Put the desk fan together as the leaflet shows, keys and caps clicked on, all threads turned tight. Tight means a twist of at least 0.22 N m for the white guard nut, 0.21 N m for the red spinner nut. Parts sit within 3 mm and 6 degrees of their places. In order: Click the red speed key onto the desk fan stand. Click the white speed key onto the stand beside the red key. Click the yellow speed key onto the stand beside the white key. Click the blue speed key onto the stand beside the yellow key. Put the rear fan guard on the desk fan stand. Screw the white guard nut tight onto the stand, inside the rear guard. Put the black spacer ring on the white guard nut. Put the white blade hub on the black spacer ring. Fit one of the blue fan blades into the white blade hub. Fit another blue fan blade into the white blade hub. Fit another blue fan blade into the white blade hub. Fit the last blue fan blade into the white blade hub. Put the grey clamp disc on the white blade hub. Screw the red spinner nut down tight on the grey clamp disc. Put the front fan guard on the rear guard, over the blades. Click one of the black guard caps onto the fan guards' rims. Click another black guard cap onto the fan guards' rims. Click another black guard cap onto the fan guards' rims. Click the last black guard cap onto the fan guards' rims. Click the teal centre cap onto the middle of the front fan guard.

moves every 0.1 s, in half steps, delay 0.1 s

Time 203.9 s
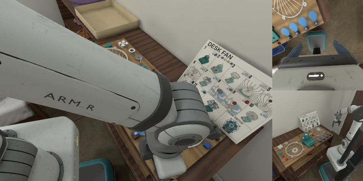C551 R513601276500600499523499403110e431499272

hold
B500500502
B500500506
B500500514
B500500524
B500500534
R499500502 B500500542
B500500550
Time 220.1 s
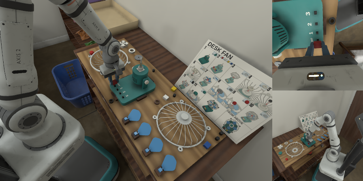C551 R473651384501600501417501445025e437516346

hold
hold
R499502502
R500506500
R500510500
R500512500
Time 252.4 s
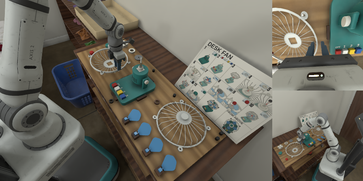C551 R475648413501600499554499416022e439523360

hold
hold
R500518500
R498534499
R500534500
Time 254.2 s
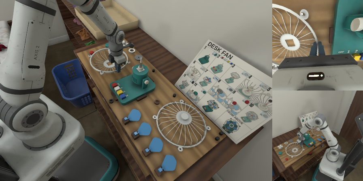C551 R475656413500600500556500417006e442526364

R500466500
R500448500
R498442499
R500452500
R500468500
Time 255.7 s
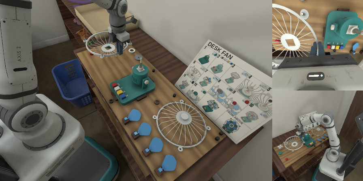C551 R481621413501600500569499428006e433515348

R575432494500442500500
R579442495500438500500
R582450494500436500500
R583460493500434500500
R583468493500434500500
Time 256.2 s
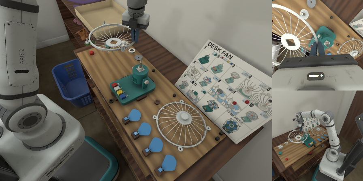C551 R502602411500600499597499475006e440517348

R582478494500434500500
R580488493500436500500
R575502494500440500500
R565514494502448501500
R548530496500462500500
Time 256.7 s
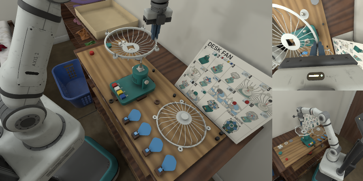C551 R524598409500600499593500536006e453525352

R532544497500474500500
R514558498500486500500
R504566498
R498556499
R497540500
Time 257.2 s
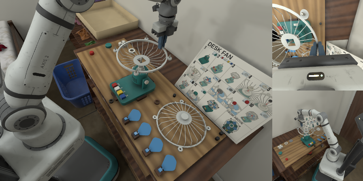C551 R532613408501600499583500556006e460531355

R498520499
R500506500
R500498500499500502500
hold
hold
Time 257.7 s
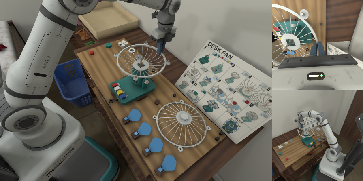C551 R532617408500600499583501556006e461531355

hold
hold
R498512499499500502500
R498524499498500503500
R500526500
R500522500
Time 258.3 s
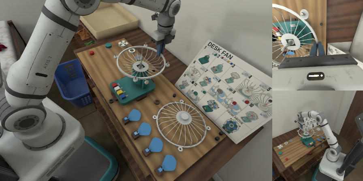C551 R532620408499600498583502556006e462532356

R498516499
R498512499
R500508500
R500506500
hold
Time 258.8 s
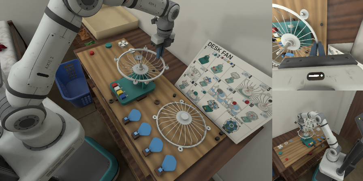C551 R532624409499600498583502556006e463534357

hold
R498502499500500500515
hold
hold
hold
R500494500
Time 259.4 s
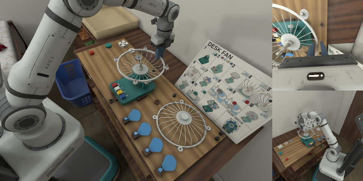C551 R531625408499600498583502556021e463534357

R499474502
R497454508500500500540
R485448524500500500540
R475454544500500500533
R463466565
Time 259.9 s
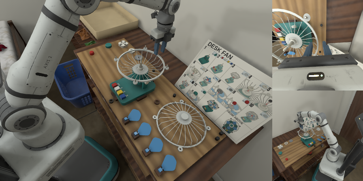C551 R529615412499600498583502555043e460532358

R455476579501500498500
R450490585
R449500587
R449512587
R450520585
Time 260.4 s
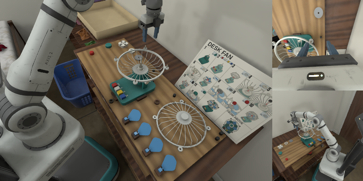C551 R518611432500600498583501555063e456535366

R450528583503500500500
R453538579
R455548576
R457556573
R463566565501500498500
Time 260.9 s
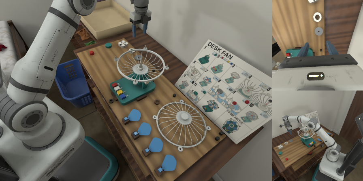C551 R505621454500600499583501555063e453545380

R467574557
R472582547
R478588536
R486584525
R491574516
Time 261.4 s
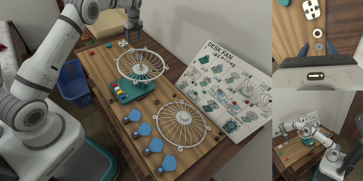C551 R496644470501600499583500555063e452561393

R495558506
R499542502
R500520500
hold
hold
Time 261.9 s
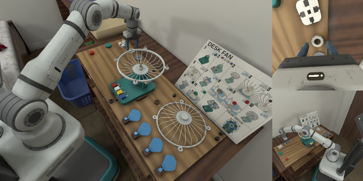C551 R495656471501600499583500556063e452566395

hold
R500500500
R500508500500496500500
R498524499500492500500
R497532500500492500500
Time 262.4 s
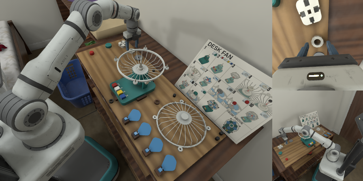C551 R495657471501600499582500557063e452566395

R499528502
R500516500
hold
hold
R500500500500500500460
R500500500500500500460
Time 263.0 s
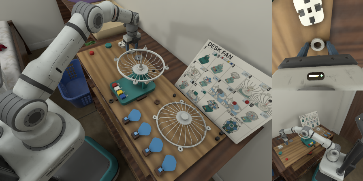C551 R495662471501600499580500559063e453569396

R500500500500500500460
R500498500500500500460
R500498500500500500460
R500500500500500500490
R498500499500500500490
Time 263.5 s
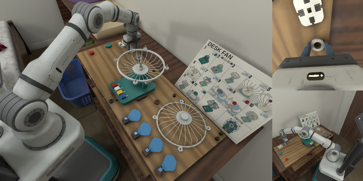C551 R495662472501600499580500559045e453569397

R498498499500500500490
hold
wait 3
R501500498
hold
R500500500
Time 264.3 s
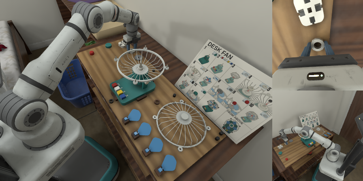C551 R495662471501600499580500559045e453569397

hold
R500482500
R500454500
R500424493
R501406486
R503400472500498500500
